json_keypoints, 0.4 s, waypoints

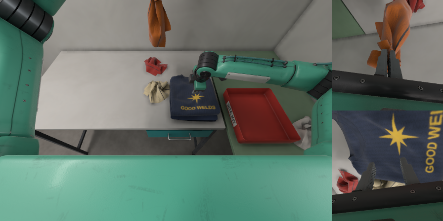R 580 -151 962, 34 1 -94, -94 -1 -34, 48. L 792 52 1296, 44 -23 -87, 44 90 -1, 3. Base. Head 0 58. Camera 126 -1 1452, 53 0 -85, 0 -100 0
{"right": {"points": [538.4, -152.2, 1074.5, 611.7, -151.0, 973.5, 547.5, -152.0, 950.1]}, "left": {"points": [739.3, 79.4, 1400.4, 797.6, 62.3, 1296.2, 787.4, 41.4, 1296.6]}, "base": [0.0, 0.0, 0.000], "head": [0.001, 1.011]}

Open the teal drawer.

{"right": {"points": [540.2, -152.9, 1075.3, 612.2, -151.8, 973.3, 547.7, -152.8, 950.7]}, "left": {"points": [739.7, 77.8, 1401.0, 797.0, 60.1, 1296.6, 788.4, 42.0, 1296.8]}, "base": [-64.4, 94.4, 0.001], "head": [0.004, 1.011]}
